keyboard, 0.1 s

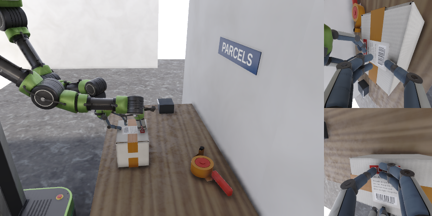R -89 574 987, 12 92 36, 18 34 -92, 4, tips 0 -11 145, 12 10 146, -12 9 146. L -190 561 967, 70 71 10, -70 71 -9, 25, tips 0 23 145, 12 -19 147, -12 -19 146. Base. Camera 744, 1 43 90, 100 -3 0

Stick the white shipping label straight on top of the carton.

R> z11 L> a3 r1 x3 thumb 0 -1 -1
